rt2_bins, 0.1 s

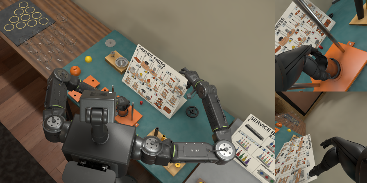R 544 -324 376, 35 24 -91, 74 52 42, 81, tips 13 -7 104, 20 86 105, 5 86 105, -9 33 55, -18 32 50. L 456 -9 73, 4 4 -100, -70 71 0, 50, tips 13 -6 104, 20 -68 105, 5 -69 105, -9 -36 47, -19 -35 42. Base. Camera -341 -201 1622, 52 7 -85, 21 -98 5

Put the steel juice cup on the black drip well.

0 128 128 128 128 128 128 0 128 128 128 128 128 128 128 128 128 128 128 128 128 128 128 128 128 128 128 128 128 93 128 128 128 128 127 128 128 127 128 128 128 128 128 128 128 128 128 128
